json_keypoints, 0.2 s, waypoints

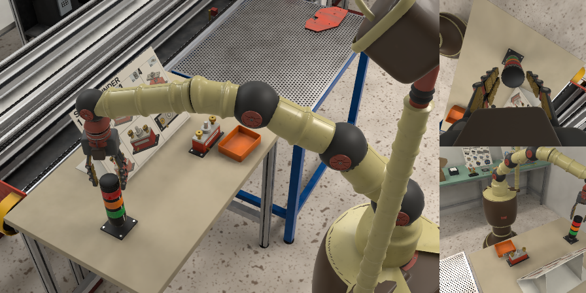R 682 436 211, 0 0 -100, 70 71 1, 68. Base. Camera -318 938 1383, 52 -49 -70, -69 -72 -2
{"arm": {"points": [681.6, 435.1, 330.8, 651.2, 404.3, 210.5, 713.0, 466.9, 211.1]}, "base": [0.0, 0.0, 0.000]}

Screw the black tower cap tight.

{"arm": {"points": [681.6, 434.8, 331.9, 665.4, 407.9, 211.7, 698.4, 462.6, 212.0]}}
